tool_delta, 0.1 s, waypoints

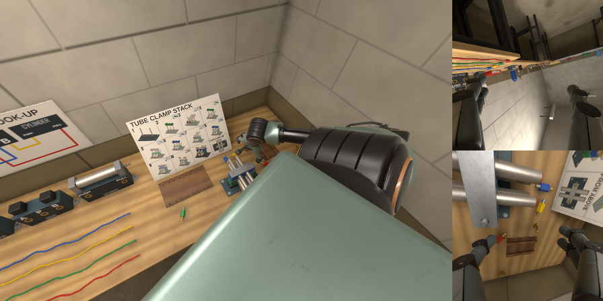R 102 689 501, -2 94 35, -61 -29 74, 101, tips 0 -60 145, 12 59 147, -12 58 147. L -526 690 -271, -95 29 -10, 1 -30 -95, 126, tips 0 75 145, 12 -74 147, -12 -74 147. Base. Head -47 54. Camera 824, 0 81 59, 100 0 0

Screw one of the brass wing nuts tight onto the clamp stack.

R469511547482486489494t500492500i500486500m500484500 L500500500 B500500500 E501500
